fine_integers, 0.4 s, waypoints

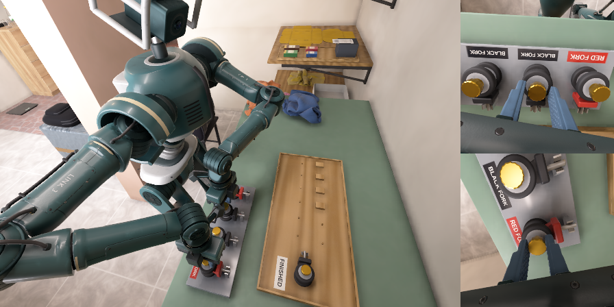R 245 -357 81, 0 0 -100, 100 -3 0, 25. L 239 -177 84, 0 0 -100, 15 99 0, 34. Base. Camera 423 -552 703, -27 68 -68, 95 30 -7
24494,-35732,8144,22586,21832,2,2464,23901,-17715,8372,-2329,-31305,-71,3450,0,0,0

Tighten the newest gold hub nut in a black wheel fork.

24491,-35730,8144,26255,17218,-1,3964,23898,-17753,8331,-6747,-30660,-48,1150,-3,4,1
